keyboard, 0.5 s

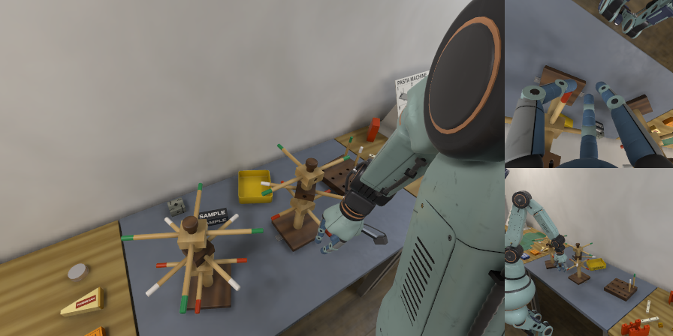R 202 585 343, -17 98 5, -87 -13 -47, 28, tips 0 -29 145, 14 13 156, -15 8 156. Base. Head -29 42. Camera 730, 0 67 74, 100 0 0

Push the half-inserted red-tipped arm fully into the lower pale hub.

> a8 w16 thumb 0 -1 0
